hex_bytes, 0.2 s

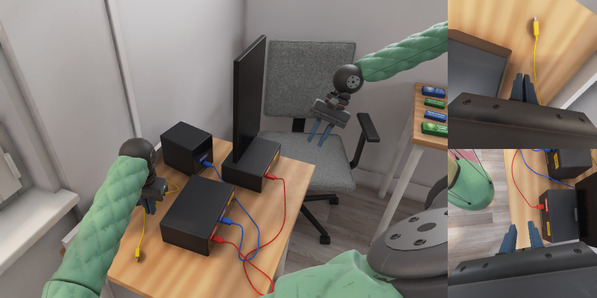R 285 651 849, -39 88 -29, -90 -30 31, 24. L -217 736 641, 1 100 3, -97 0 25, 3. Base. Camera 1596, -1 63 78, 100 1 0

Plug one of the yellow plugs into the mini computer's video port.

89889388F83E7FB9C6C0A6417DE7757BE74C982FFF800800800
